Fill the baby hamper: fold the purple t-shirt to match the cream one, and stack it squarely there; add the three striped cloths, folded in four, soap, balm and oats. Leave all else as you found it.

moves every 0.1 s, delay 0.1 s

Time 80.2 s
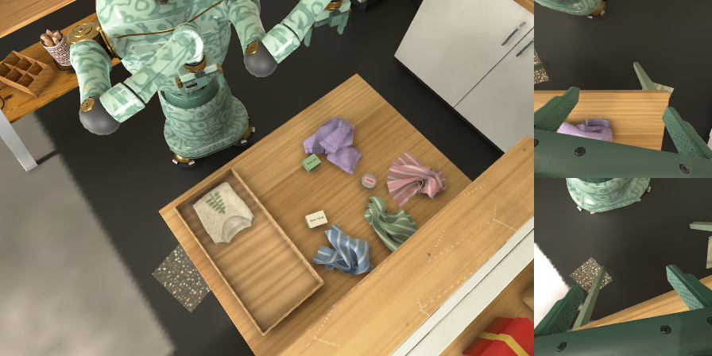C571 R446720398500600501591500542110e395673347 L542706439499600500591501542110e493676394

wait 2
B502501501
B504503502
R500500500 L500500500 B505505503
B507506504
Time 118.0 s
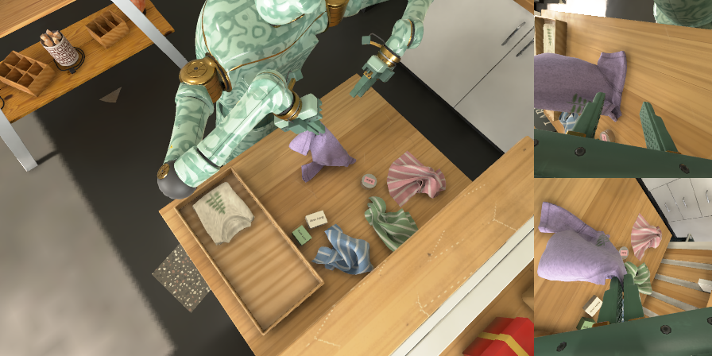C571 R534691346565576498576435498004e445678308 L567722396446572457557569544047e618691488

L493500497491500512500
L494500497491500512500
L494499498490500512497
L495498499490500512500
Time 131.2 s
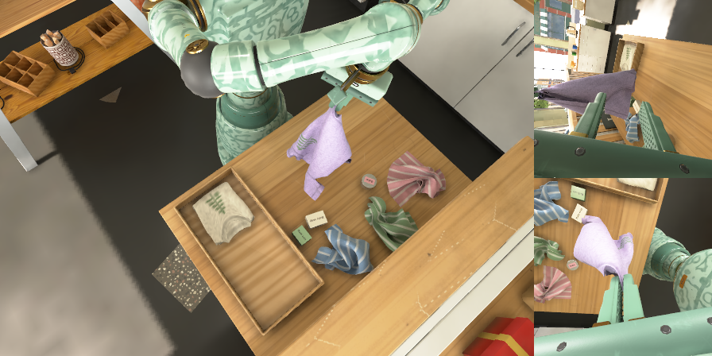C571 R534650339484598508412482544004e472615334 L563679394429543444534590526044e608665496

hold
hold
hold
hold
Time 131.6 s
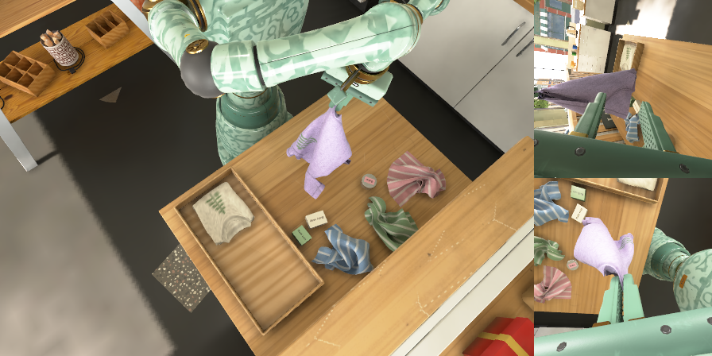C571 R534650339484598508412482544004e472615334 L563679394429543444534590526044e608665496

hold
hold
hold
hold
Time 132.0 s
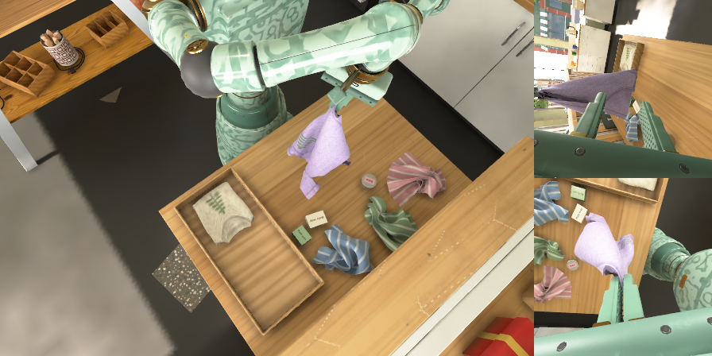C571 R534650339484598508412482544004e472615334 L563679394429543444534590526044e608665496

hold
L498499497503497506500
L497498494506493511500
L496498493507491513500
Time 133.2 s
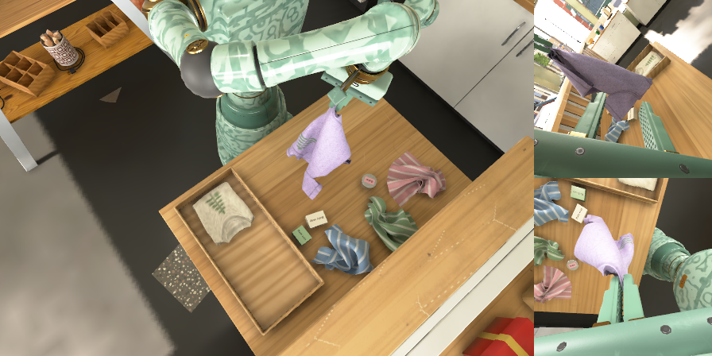C571 R534650339484598508412482544004e472615334 L559677383431527433482584552044e607671491

L494498485507491512500
L494498485507491513500
L494498485507491513500
L494498485507491513500
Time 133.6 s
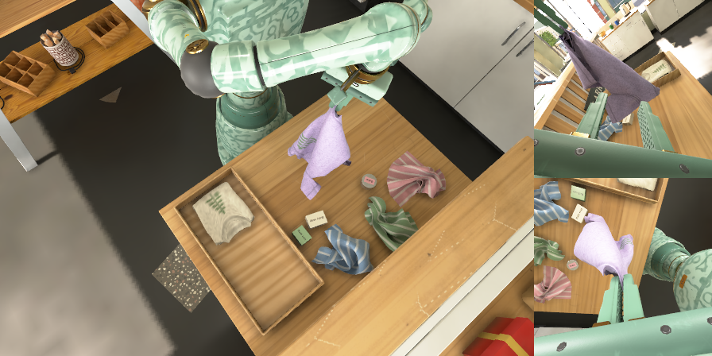C571 R534650339484598508412482544004e472615334 L557677377434522428463574556041e607673488

L494498485507492513497
L495498485507492512500
L495499486507491512500
L495499486507491513500e505492488
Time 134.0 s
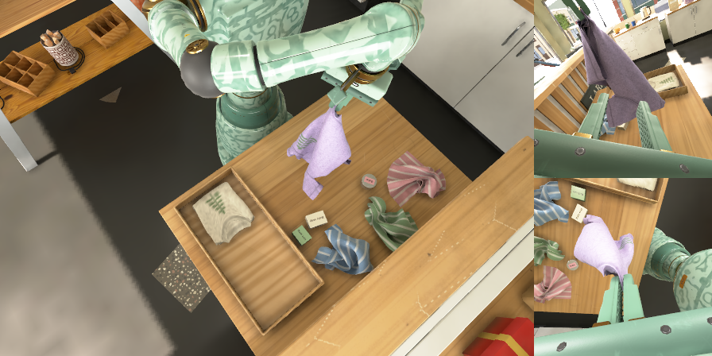C571 R534650339484598508412482544004e472615334 L554676370439518423444559558038e608674483

L495498487507491513500e505491487
L496498487508492513500e503494488
L495498488508492513500
L495499489508492513500
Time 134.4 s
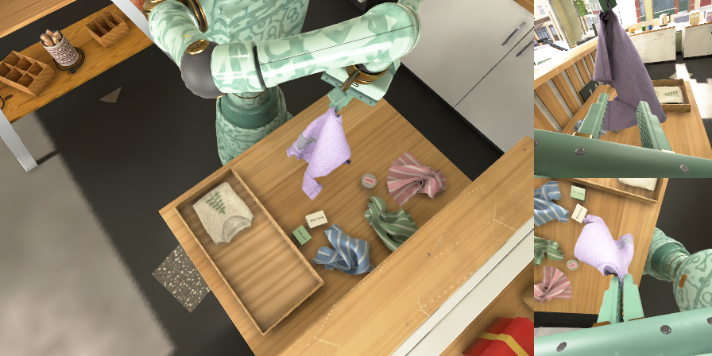C571 R534650339484598508412482544004e472615334 L552676364446516417427540556038e610671477

L496500490508492513497
L498500491507491513500
L498499492507491513500
L498499493508491513500
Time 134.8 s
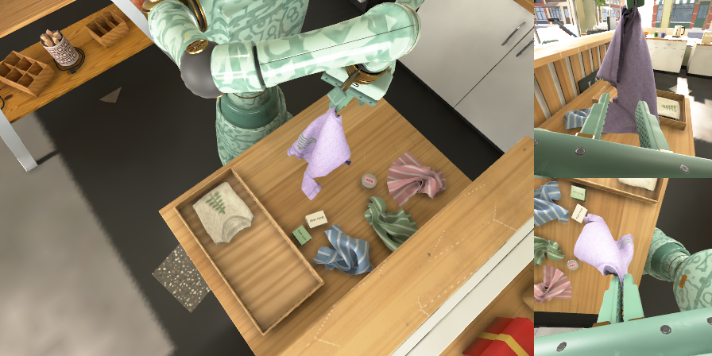C571 R534650339484598508412482544004e472615334 L551676360453516413415519550035e607678473

L499499495507492512500
L500499497504494508500
hold
hold
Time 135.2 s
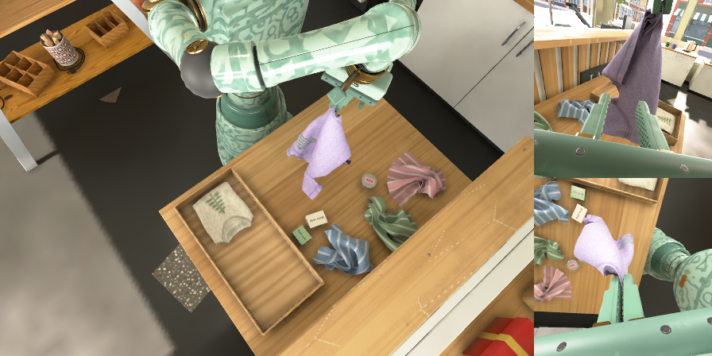C571 R534650339484598508412482544004e472615334 L551676357460517410409500541035e602687470

hold
R501499503500504500500
R502499506500507500500
R503499508500509500500
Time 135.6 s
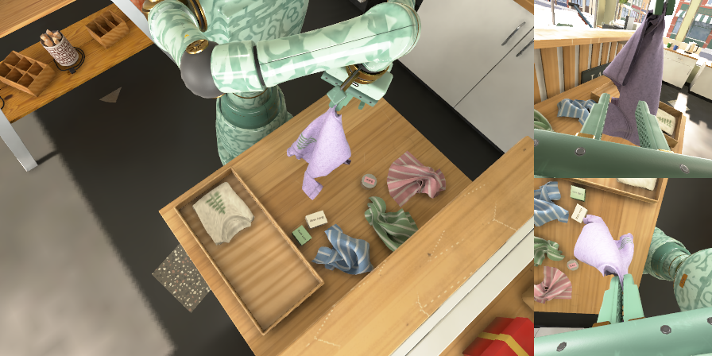C571 R534650340484598509414482547004e473615334 L551675357460517410408500540035e602687470

R504498510500509500500
R505498511500508500500
R505498512500508499500
R506498512500508500500e504500503
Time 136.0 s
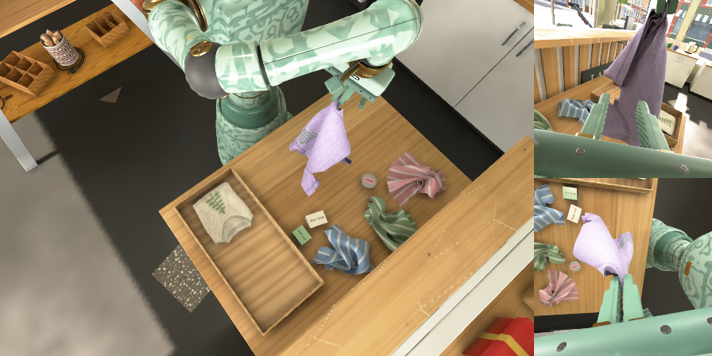C571 R536650343485598510419482556004e474616335 L551675357460517410408500540035e602687470

R506498513500508500500e505498504
R506498513500509500500
R506498514500509500500
R506498513500508500500
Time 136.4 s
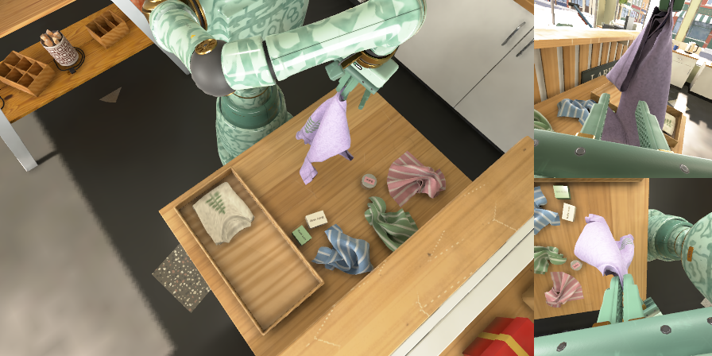C571 R539649349487598512427482566004e476616336 L551675357460517410408500540035e602687470

R506498513500508500500
R506498512500508499500
R505498511500509499500
R504498510500509500500
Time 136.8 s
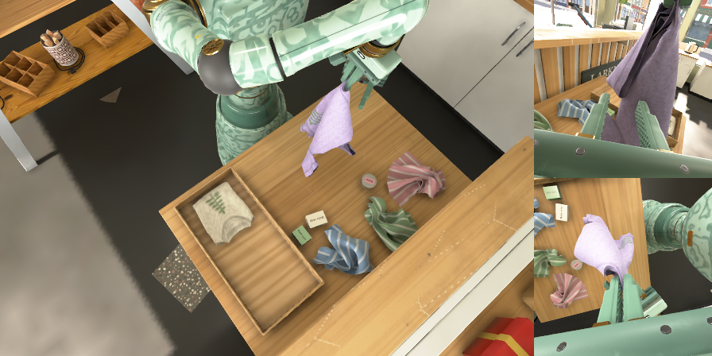C571 R542648355489599513437483576004e480618337 L551675357460517410408500540035e602687470

R504499509500508500500
R504499508500508500500
R503499506500508500500
hold
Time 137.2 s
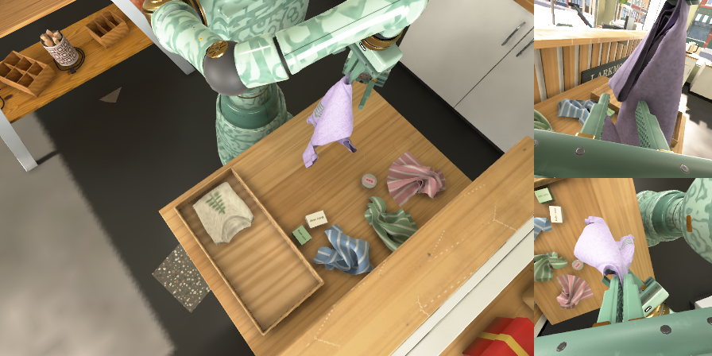C571 R543648358491599514446483582004e481618338 L551675357460517410408500540035e602687470

hold
hold
hold
R499499501500501500500
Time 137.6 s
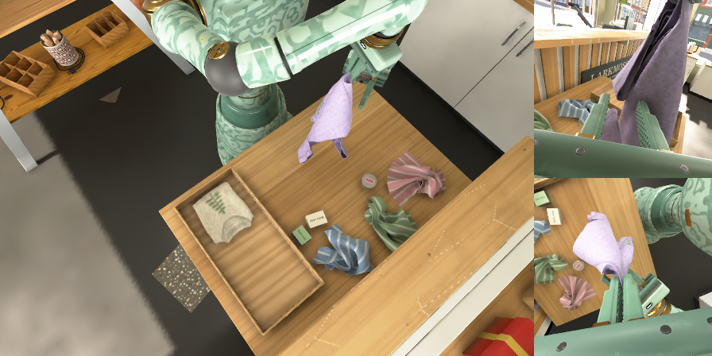C571 R544648359491599515449483584004e482619338 L551675357460517410408500540035e602687470

hold
hold
R500500500
hold
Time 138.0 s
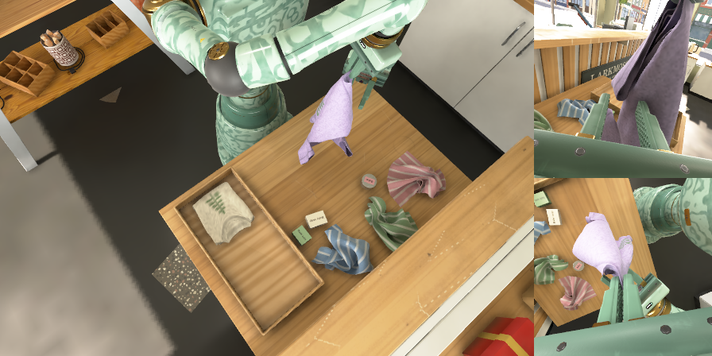C571 R544648359491599515450483585004e482619338 L551675357460517410408500540035e602687470

hold
hold
hold
hold
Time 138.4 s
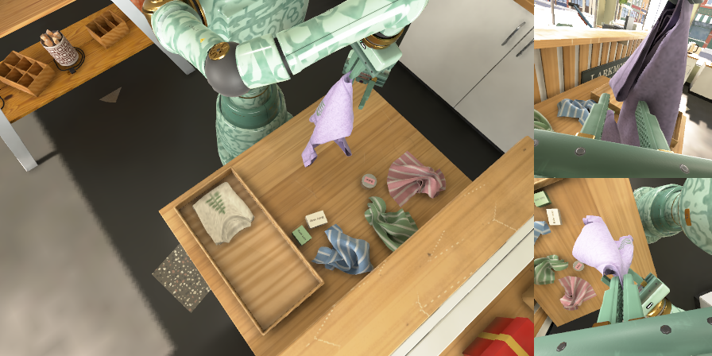C571 R544648359491598515450483585004e482619338 L551675357460517410408500540035e602687470

hold
hold
hold
hold
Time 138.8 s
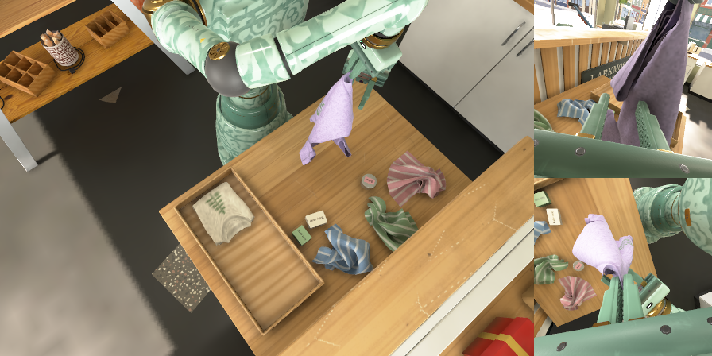C571 R544648359491598515450483585004e482619338 L551675357460517410408500540035e602687470

hold
hold
hold
L499500500
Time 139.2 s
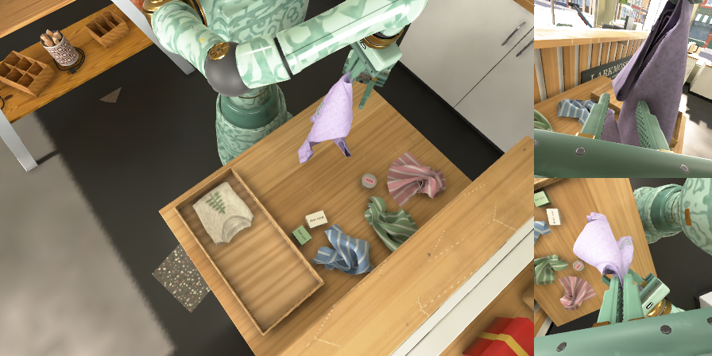C571 R544648359491598515450483585004e482619338 L551675357460517410408500540035e602687470

L498500497
L496501493
L495501490
L495501488500500500497
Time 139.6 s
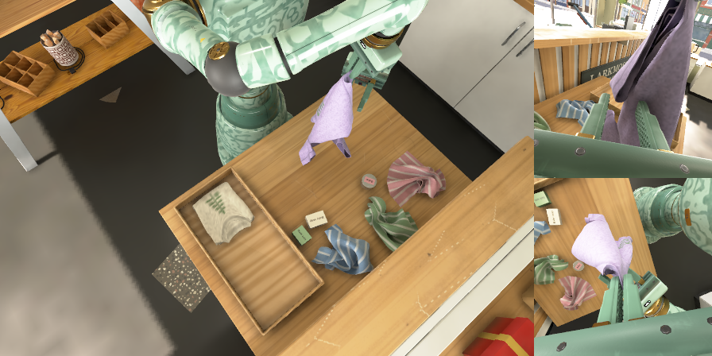C571 R544648359491599515450483585004e482619338 L549676355460517410408499540035e601688467

L494500487e498500485
L494500488e498500485
L495501490
L496501492
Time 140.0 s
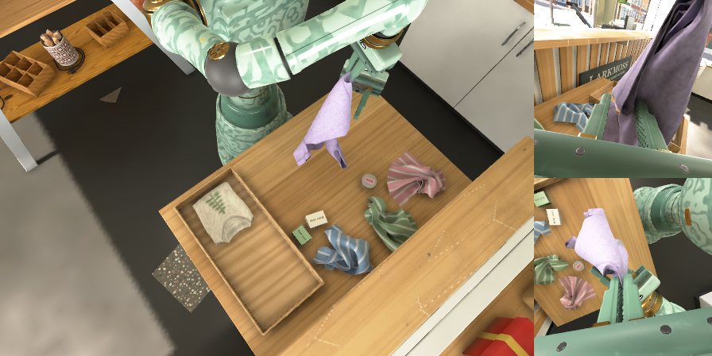C571 R544648359491599515450483585004e482619338 L547676350460517410408499540032e601689462

L498500496
hold
hold
hold
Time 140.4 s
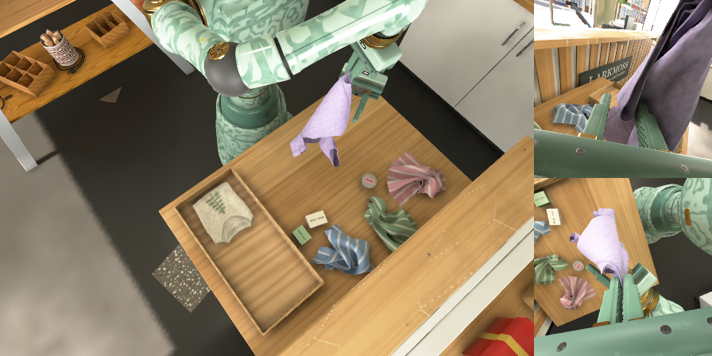C571 R544648359491599515450483585004e482619338 L547677348460517410408499540032e600690460

hold
hold
hold
hold
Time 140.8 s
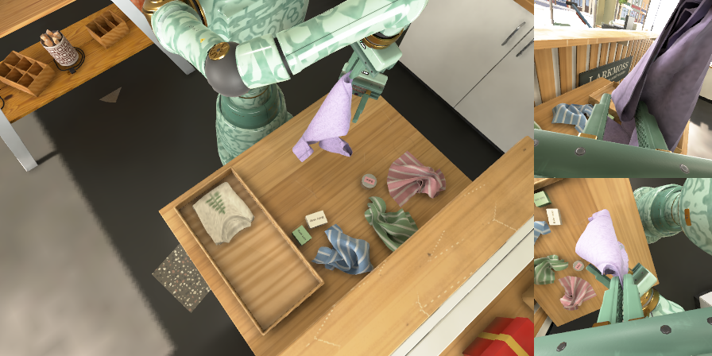C571 R544648359491598515450483585004e482619338 L547677348460517410408499540032e600690460

hold
hold
hold
hold
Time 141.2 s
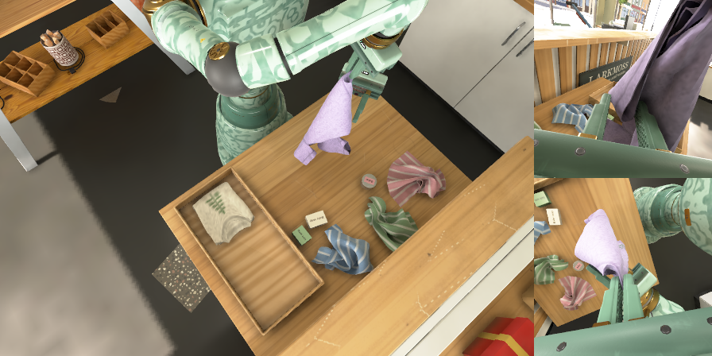C571 R544648359491598515450483585004e482619338 L547677348460517410408499540032e600690460

hold
hold
hold
hold
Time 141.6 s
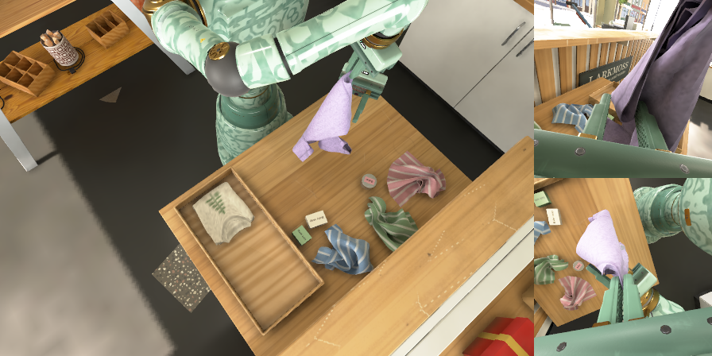C571 R544648359491598515450483585004e482619338 L547677348460517410408499540032e600690460

hold
hold
hold
hold
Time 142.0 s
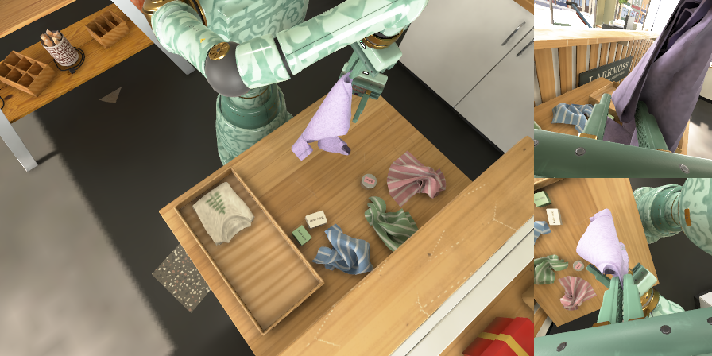C571 R544648359491598515450483585004e482619338 L547677348460517410408499540032e600690460

hold
hold
hold
hold
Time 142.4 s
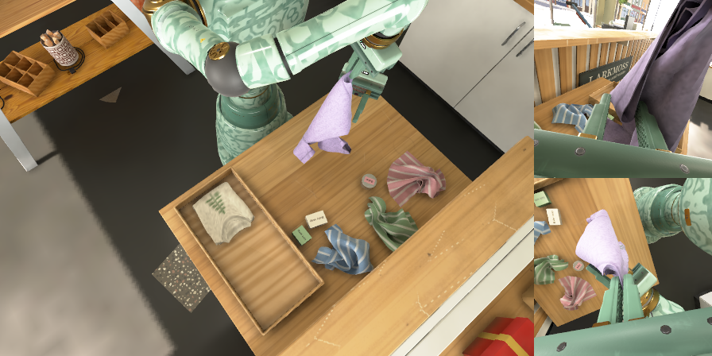C571 R544648359491598515450483585004e482619338 L547677348460517410408499540032e600690460

hold
hold
hold
hold
hold
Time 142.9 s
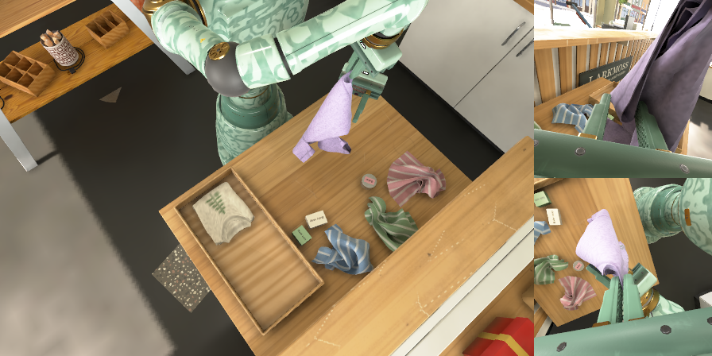C571 R544648359491598515450483585004e482619338 L547677348460517410408499540032e600690460

hold
hold
hold
hold
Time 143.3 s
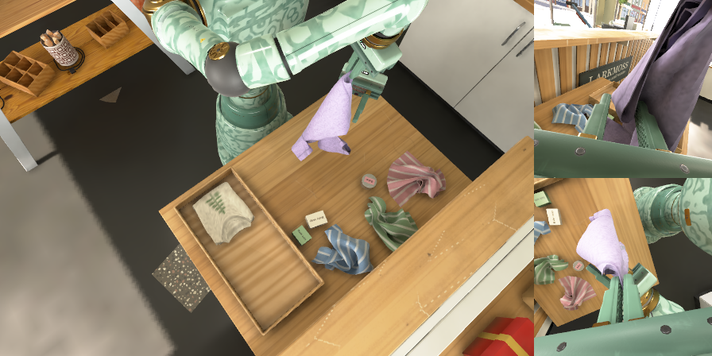C571 R544648359491598515450483585004e482619338 L547677348460517410408499540032e600690460

hold
L499499500500500499492
hold
hold
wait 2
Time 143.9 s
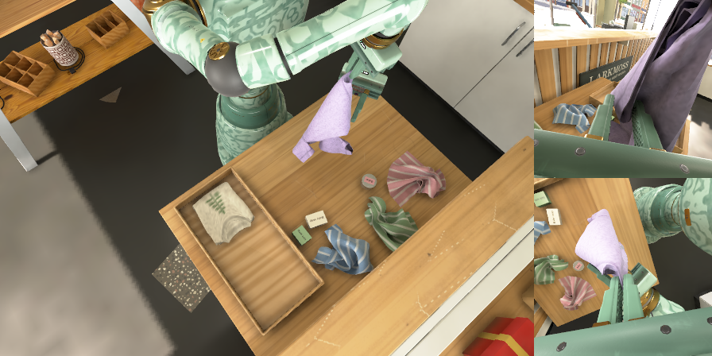C571 R544648359491598515450483585004e482619338 L547676348460517410408500540024e600689459

hold
hold
hold
hold
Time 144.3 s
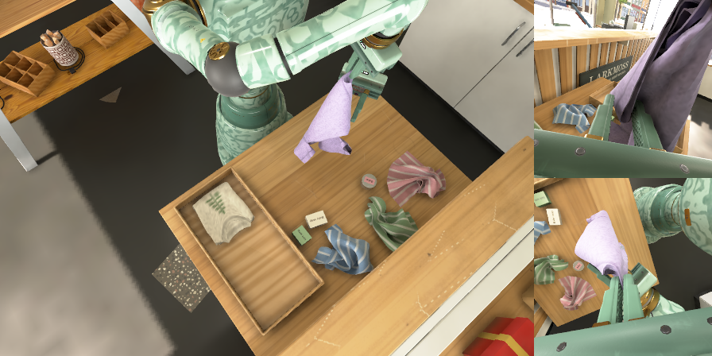C571 R544648359491598515450483585004e482619338 L546676348460517410408500540024e600689459

hold
hold
hold
hold
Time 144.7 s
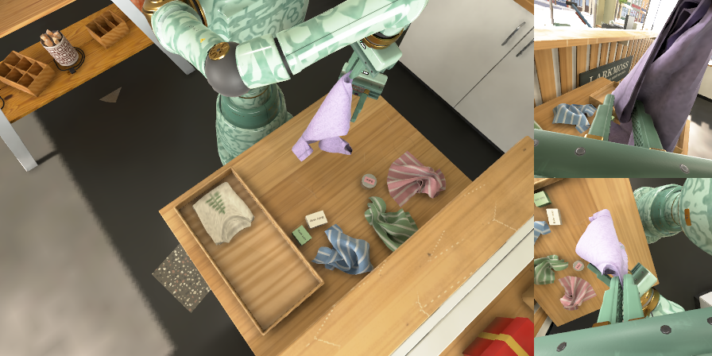C571 R544648359491598515450483585004e482619338 L547676348460517410408500540024e600689459

hold
hold
hold
hold
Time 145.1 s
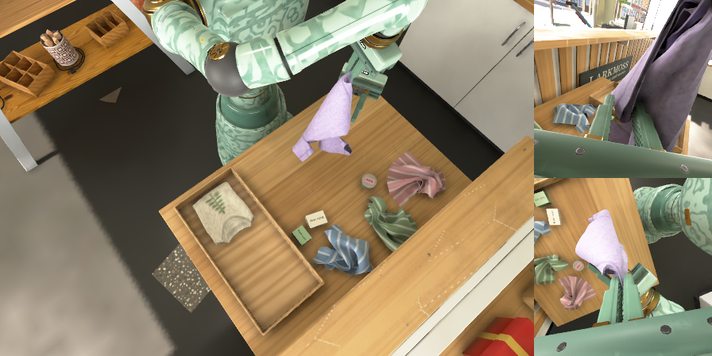C571 R544648359491598515450483585004e482619338 L547676348460517410408500540024e600689459

hold
hold
hold
hold
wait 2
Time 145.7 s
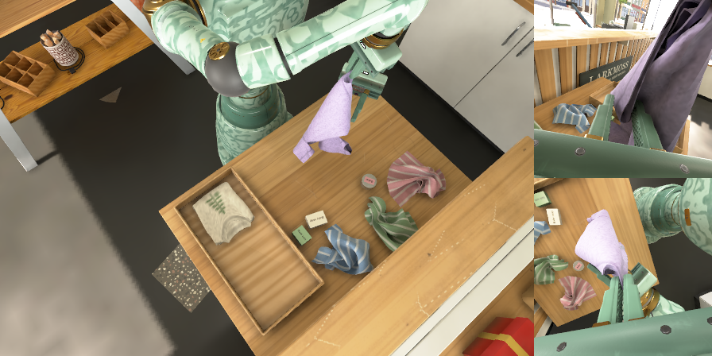C571 R544648359491598515450483585004e482619338 L547676348460517410408500540024e600689459

hold
hold
hold
hold
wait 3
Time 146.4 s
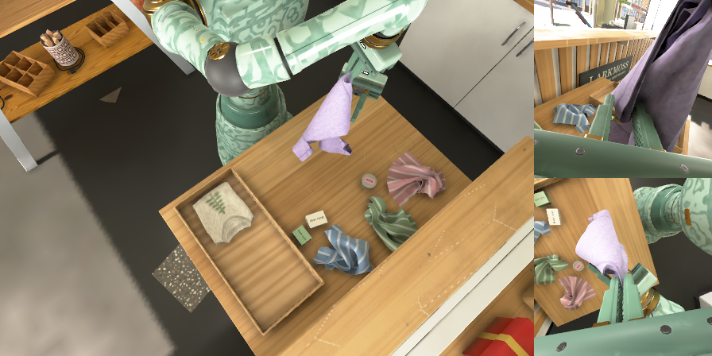C571 R544648359491598515450483585004e482619338 L547676348460517410408500540024e600689459

hold
hold
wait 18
L499500500500500500492
hold
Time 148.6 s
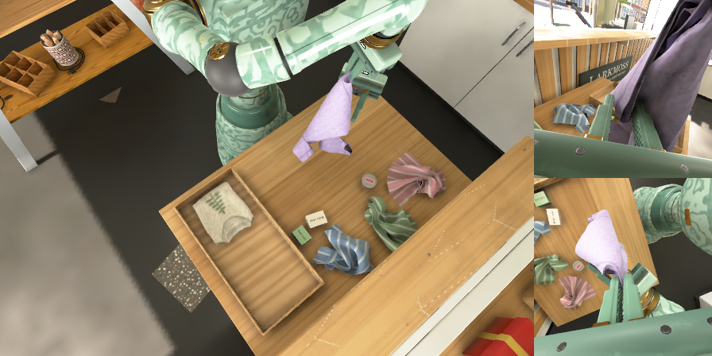C571 R544648359491598515450483585004e482619338 L547676348460517410408500540024e600689459

L498500499500500500493
hold
L499500499500500500495
L499500500
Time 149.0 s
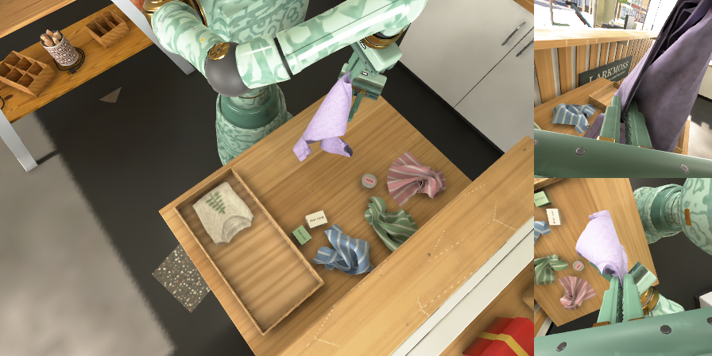C571 R544648359491598515450483585004e482619338 L546677347460517410408500540003e599690459

hold
hold
hold
hold
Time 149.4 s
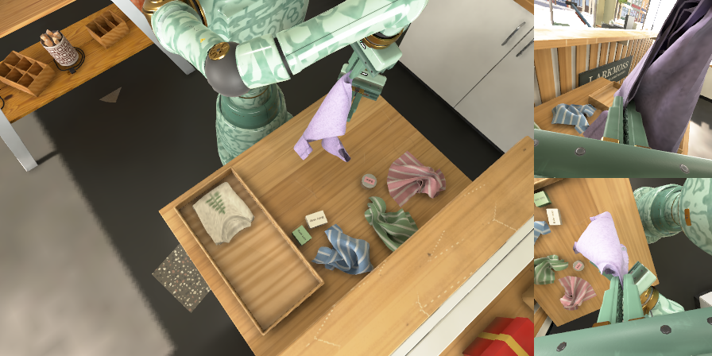C571 R544648359491598515450483585004e482619338 L546677347460517410408500540003e599690459

hold
hold
hold
hold
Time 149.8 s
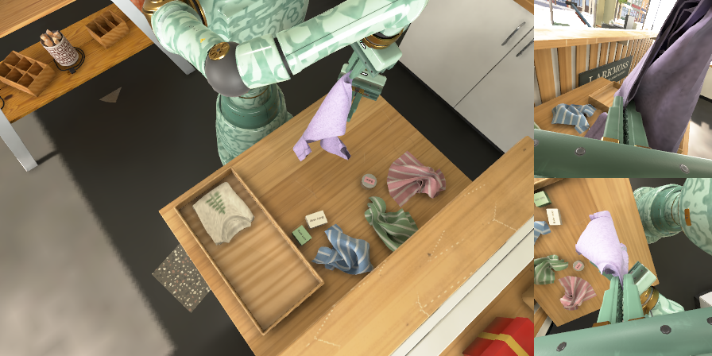C571 R544648359491598515450483585004e482619338 L546677347460517410408500540003e599690459

hold
hold
hold
hold
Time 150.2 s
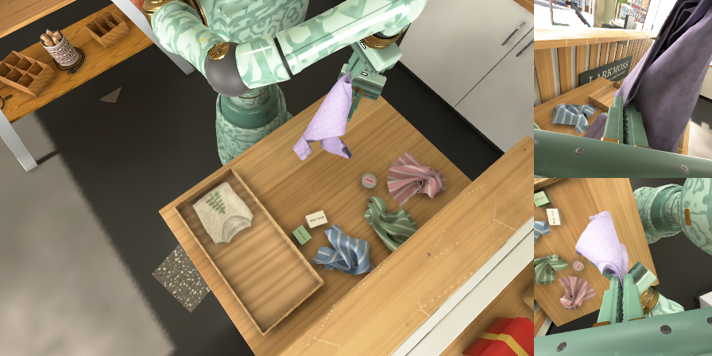C571 R544648359491598515450483585004e482619338 L546677347460517410408500540003e599690459

hold
hold
hold
hold
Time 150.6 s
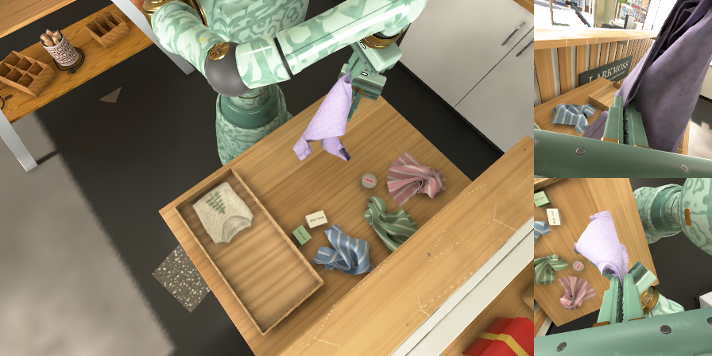C571 R544648359491598515450483585004e482619338 L546677347460517410408500540003e599690459

hold
hold
hold
hold
hold
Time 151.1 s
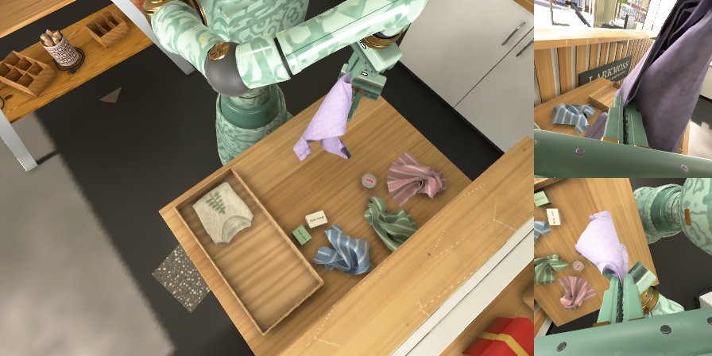C571 R544648359491598515450483585004e482619338 L546677347460517410408500540003e599690459

hold
R498499500500493500500 L500499501501501500500
R497500499499486499500 L501499501503502499500
R497500498498484499500 L501499502504502498500
R496500497498484499500 L501499502504502498500
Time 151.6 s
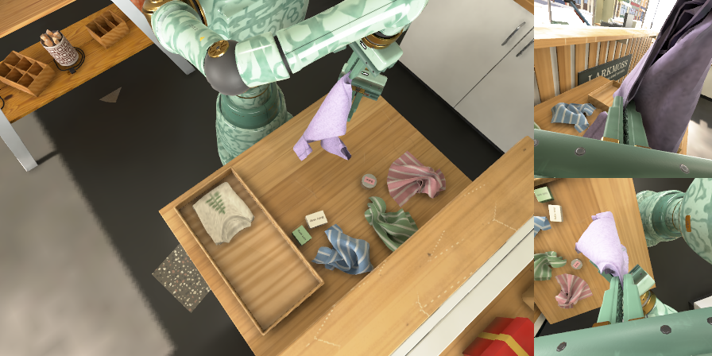C571 R543648358490599514441483579004e481618338 L546677348459519411409500541003e600688458

R495500497499484500500 L501499503503502498500
R495500497499484500500 L502499503503502498500
R495500497498484499500 L502498503503502498500
R495500497498484499500 L503498502504503498500
